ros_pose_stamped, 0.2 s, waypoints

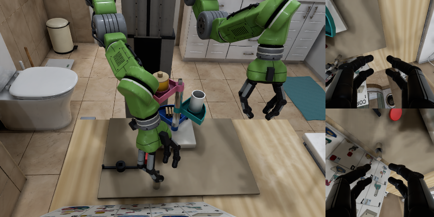R 655 36 955, 27 27 -93, -70 71 0, 39, tips 18 -28 147, 18 28 147, -18 28 147, -18 -28 146. L 563 301 1088, 32 6 -95, 25 96 14, 29, tips 18 23 147, 18 -22 146, -18 -22 147, -18 23 147. Base. Camera 985 -21 1497, -72 9 -68, 6 100 7
right_pose: {position: {x: 0.6549, y: 0.0355, z: 0.9553}, orientation: {x: -0.370, y: 0.909, z: 0.075, w: 0.177}}
right_gripper: {position: 0.0394}
right_thumb: {thumb_x: 0.0184, thumb_y: -0.0276, thumb_z: 0.1469}
right_index: {index_x: 0.0184, index_y: 0.0279, index_z: 0.1466}
right_middle: {middle_x: -0.0184, middle_y: 0.0280, middle_z: 0.1467}
right_ring: {ring_x: -0.0184, ring_y: -0.0278, ring_z: 0.1465}
left_pose: {position: {x: 0.5631, y: 0.3014, z: 1.0882}, orientation: {x: 0.137, y: 0.977, z: 0.051, w: 0.156}}
left_gripper: {position: 0.0287}
left_thumb: {thumb_x: 0.0181, thumb_y: 0.0226, thumb_z: 0.1467}
left_index: {index_x: 0.0184, index_y: -0.0222, index_z: 0.1462}
left_middle: {middle_x: -0.0184, middle_y: -0.0222, middle_z: 0.1469}
left_ring: {ring_x: -0.0184, ring_y: 0.0225, ring_z: 0.1469}
base: {forward: 0.0000, left: 0.0000, turn_left: 0.000}

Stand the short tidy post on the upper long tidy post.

right_pose: {position: {x: 0.6549, y: 0.0350, z: 0.9540}, orientation: {x: -0.370, y: 0.908, z: 0.076, w: 0.180}}
right_gripper: {position: 0.0398}
right_thumb: {thumb_x: 0.0184, thumb_y: -0.0283, thumb_z: 0.1467}
right_index: {index_x: 0.0184, index_y: 0.0278, index_z: 0.1469}
right_middle: {middle_x: -0.0184, middle_y: 0.0284, middle_z: 0.1464}
right_ring: {ring_x: -0.0184, ring_y: -0.0284, ring_z: 0.1464}
left_pose: {position: {x: 0.5782, y: 0.3341, z: 1.0622}, orientation: {x: 0.146, y: 0.974, z: 0.050, w: 0.163}}
left_gripper: {position: 0.0300}
left_thumb: {thumb_x: 0.0181, thumb_y: 0.0225, thumb_z: 0.1467}
left_index: {index_x: 0.0184, index_y: -0.0221, index_z: 0.1463}
left_ring: {ring_x: -0.0184, ring_y: 0.0226, ring_z: 0.1468}
base: {forward: 0.0007, left: -0.0003, turn_left: -0.001}
